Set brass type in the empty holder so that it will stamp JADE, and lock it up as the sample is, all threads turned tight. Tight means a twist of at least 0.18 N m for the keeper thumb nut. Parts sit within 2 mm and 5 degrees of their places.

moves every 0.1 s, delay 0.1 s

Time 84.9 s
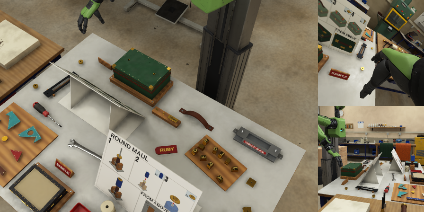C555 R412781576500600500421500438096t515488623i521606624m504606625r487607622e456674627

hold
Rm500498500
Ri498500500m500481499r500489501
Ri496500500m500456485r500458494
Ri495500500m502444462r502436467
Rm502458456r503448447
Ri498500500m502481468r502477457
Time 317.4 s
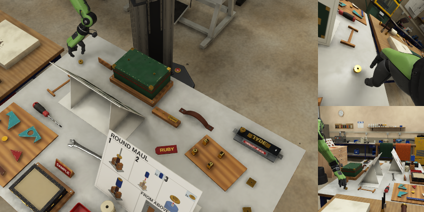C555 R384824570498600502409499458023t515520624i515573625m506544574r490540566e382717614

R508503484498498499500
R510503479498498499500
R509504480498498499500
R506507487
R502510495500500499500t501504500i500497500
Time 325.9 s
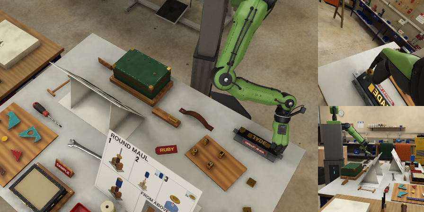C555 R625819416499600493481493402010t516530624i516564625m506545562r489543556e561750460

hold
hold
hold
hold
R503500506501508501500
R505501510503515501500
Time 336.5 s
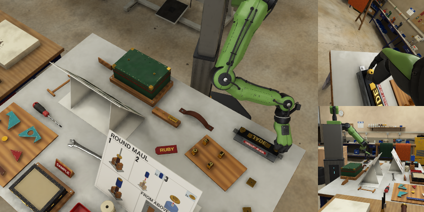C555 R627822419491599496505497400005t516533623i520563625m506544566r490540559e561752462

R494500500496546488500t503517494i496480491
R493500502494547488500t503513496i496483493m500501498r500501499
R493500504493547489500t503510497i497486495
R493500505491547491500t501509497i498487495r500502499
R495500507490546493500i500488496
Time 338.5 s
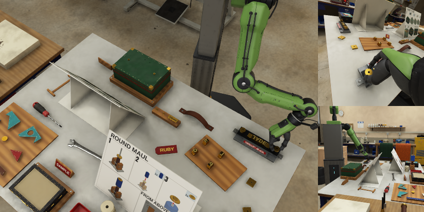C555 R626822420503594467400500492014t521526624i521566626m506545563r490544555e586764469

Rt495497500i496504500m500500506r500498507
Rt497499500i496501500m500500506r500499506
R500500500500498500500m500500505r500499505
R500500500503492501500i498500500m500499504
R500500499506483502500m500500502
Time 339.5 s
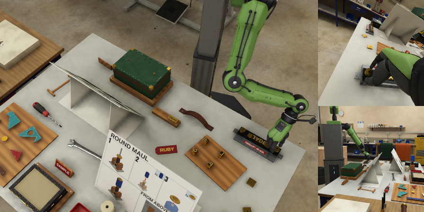C555 R626822419508599489430498428020t515522624i515571626m506543574r490540566e570758466

R503500499505451513500
R503500500503451514500
R503500502501451514500
R502500502499451513500
R502501503498451511500
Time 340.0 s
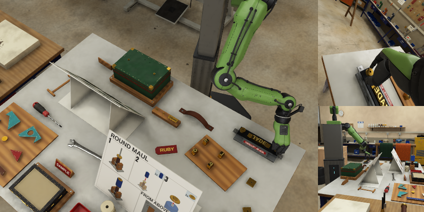C555 R626822419490599496506497400020t515522624i515571626m506543574r490540566e560751462

R501501503496451510500
R500501503495451509500
R499501503494450507500
R498501503493452506500
R498501503494459504500
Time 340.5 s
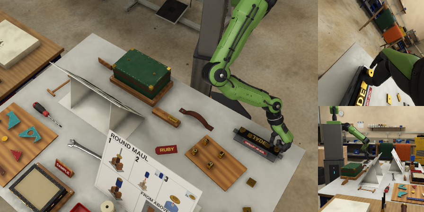C555 R627822420485595472588499452020t515522624i515571626m506543574r490540566e550735453

R498501502495468502500
R499500501498482500500
hold
hold
R500500500500500500500
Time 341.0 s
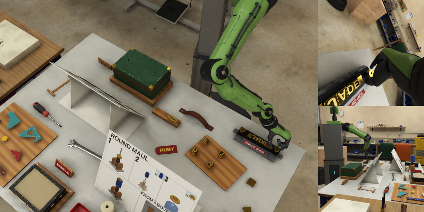C555 R626822420496593462599500489020t515522624i515571626m506543574r490540566e549730451

hold
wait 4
R500499499t500505500i500493500
R500499498500502500500
R501499498501510500500t500505500i500493500
R502499498503521499500t500505500i500495500
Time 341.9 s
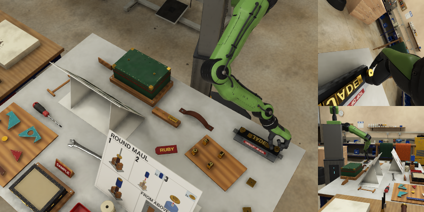C555 R626822419494593463599500483013t515527624i515566626m506543574r490540566e550730451

R502499498505534498500t500504500i500498499
R501500498506543496500t500504499i501493498
R501500498506547494500t502513496i503483494m500500497r500501498
R500499497506548492500t503521493i504475491r500500497
R499499497505548491500t503521492i504474490m500500497
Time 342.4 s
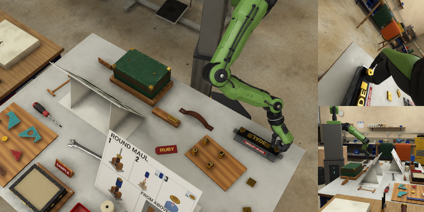C555 R627822419482597482566498425009t515530624i516564626m506544573r490540565e552740456

R499499498503548490500t503522492i504473489m500500497r500500497
R498498498502548489500m500500497r500500497
R497499499500548487500i504474490m500500497
R497499500498548487500t503521493i504475491m500500497r500500497
R497499501496548487500t503520493i504476491m500500497
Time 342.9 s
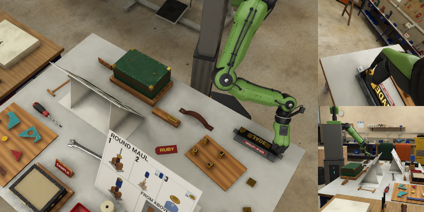C555 R626822419498600497474497403008t515531624i515564626m506544568r490540560e564755463

R496499501494548487500t502518494i504477492m500500497r500501497
R497499502492548488500t502516495i504479493m500500497
R498500503491548490500t501515495i503481493r500501498
R499500503490547491500t501514496i503483494m500501498r500501499
R500500503490542494500t501513496i502484495
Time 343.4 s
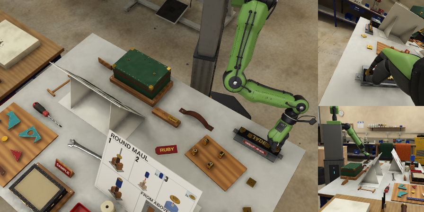C555 R626822419509598480412499452009t516529624i516563626m506544564r490541557e575761467

R501500503491535496500i502486495m500501499r500501499
R501499502494520498500r500501499
Ri502485495
R500499501500501500500t501517495i503482494
Rt501520494i503480493
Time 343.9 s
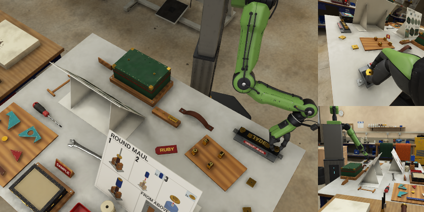C555 R626822419503594467400500491010t516529624i515563625m507545563r490543556e586764468

Ri503479493
R500499501500499500500t501515496i503484495
R500499501501495500500t500505499i501495499
R500499500503488501500t500499500i500501500
R499499499507473503500t500498500i500502500
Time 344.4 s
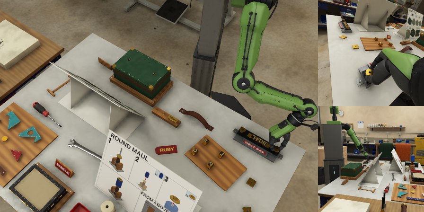C555 R626822419504595468401500487011t516528624i516563626m507545563r490543556e585764468

R499499498510459505500t500497500i500503500
R500499497511452508500t500495500i500503500
R501499497510451510500t499495500i500506499m500499505r500498504
R502500498508451511500t499497500m500499506r500497506
R503500499506451513500t499499500m500500506r500498508
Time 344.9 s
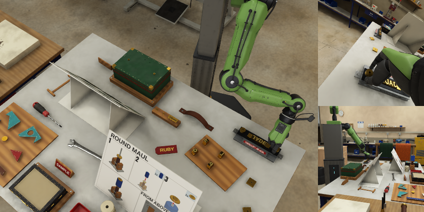C555 R626822419506599491438497421019t516523624i515569625m507544565r490541558e571759466

R503500500504452514500i500501500m500500506
R503500501502452513500m500500505r500500504
R502500501500452513500m500499504
R502500502498451512500m500500502
R501501503497451511500r500500501
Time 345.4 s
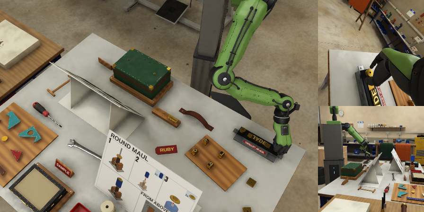C555 R627822419486599493524497403020t515522624i515571625m507543573r490540565e559750461

R501501504496452510500
R500501503494452508500
R499501503494451506500t500504500i500497500
R498501503493451505500t500505500i500491500
R497501503493453503500
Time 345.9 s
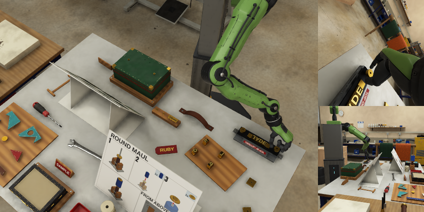C555 R627822419487594469592500460018t515524624i515570625m507544574r490540566e551736454

R497501502493460500500t500504500i500496500
R497501501495470498500t500501500i500501500
R499500500499492499500t501513496i502487496m500500499r500500499
R501499499503514501500t502526491i504474490m500500497r500500497
R503499499506532501500t504535485i506465483
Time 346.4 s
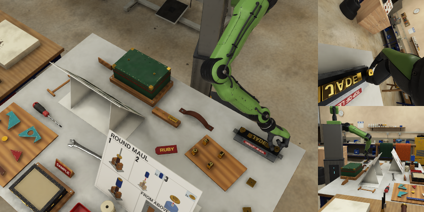C555 R626822419503591459600499505010t515529624i516563625m507544573r490540566e549727449

R503499499507542499500m500500497r500500497
R502498498507546497500t504535484i507466483m500500497r500500497
R501498498507547495500t504533485i506467484m500500497
R501499498506547493500t503530487i505469485m500500497r500500497
R500498498505547492500t503527490i505472488m500500497r500500497
